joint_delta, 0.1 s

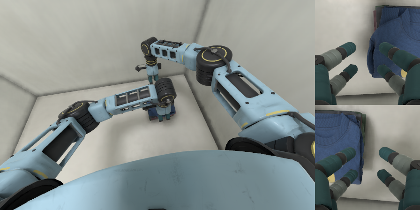R joints 86 4 -106 42 102 -80 35, 582 -76 967, -8 -1 -100, 100 3 -8, 30, tips 19 -23 131, 19 23 131, -19 23 131, -19 -23 131. L joints 58 2 -80 98 -127 101 91, 353 -83 968, 8 0 -100, 100 4 8, 30, tips 19 23 131, 19 -23 131, -19 -23 131, -19 23 131. Torso joints 797. Base. Camera 120 -14 1480, 49 -10 -87, -19 -98 0

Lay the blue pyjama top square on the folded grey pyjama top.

R505507502512500496505500t500500500i500500500m500500500r500500500 L503498504499504503499499t500500500i500500501m500499501r500500500 B500500500
